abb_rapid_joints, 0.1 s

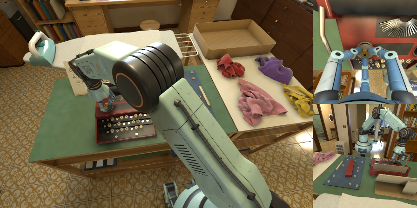R joints -40 46 70 -6 59 162, 463 397 925, 0 -1 -100, -48 -87 1, 19, tips 0 -18 145, 15 9 146, -15 9 146. Torso joints 277. Base. Head -8 56. Camera 43 200 1515, 55 -8 -83, -14 -99 0
MoveAbsJ [-39.9,45.7,69.9,-6.0,59.0,161.7], vmax, fine, tool0;
g_MoveTo 19.3;
Set_thumb [0.0,-17.5,145.5];
Set_index [15.1,9.1,145.9];
Set_middle [-15.2,9.3,145.7];
Set_torso [277.2];
Set_base [0.0,0.0,0.0];
Set_head [-7.9,56.1];

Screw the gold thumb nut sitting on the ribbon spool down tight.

MoveAbsJ [-39.9,45.6,70.1,-6.2,58.9,138.4], vmax, fine, tool0;
g_MoveTo 22.1;
Set_thumb [0.0,-18.9,145.2];
Set_index [16.4,9.1,145.5];
Set_middle [-16.9,9.6,145.5];
Set_base [0.2,0.0,0.0];
Set_head [-7.9,56.0];
